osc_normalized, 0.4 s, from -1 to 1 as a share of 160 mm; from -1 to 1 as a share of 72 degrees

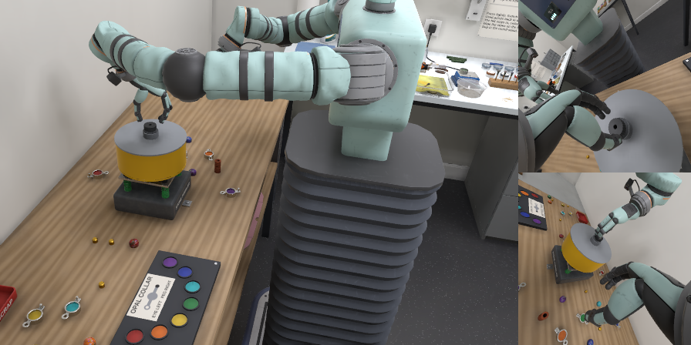R 392 -85 253, 0 0 -100, 83 56 0, 49, tips 13 8 105, 20 70 106, 5 71 105. L 495 93 247, 10 6 -99, 86 49 12, 38, tips 13 -14 104, 20 -64 105, 6 -65 105. Base. Camera 99 1081 822, 10 -82 -57, -98 -17 7

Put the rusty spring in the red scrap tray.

[0.000, 0.000, 0.000, 0.000, 0.000, 0.000, -0.24, 0.000, 0.000, 0.000, 0.000, 0.000, 0.000, 0.000, 0.000, 0.000, -0.091, -0.034, 0.092, -0.010, 0.019, 0.140, 0.44, 0.007, -0.078, -0.012, -0.006, 0.041, -0.006, -0.002, 0.037, -0.006, 0.000, 0.000, 0.000]
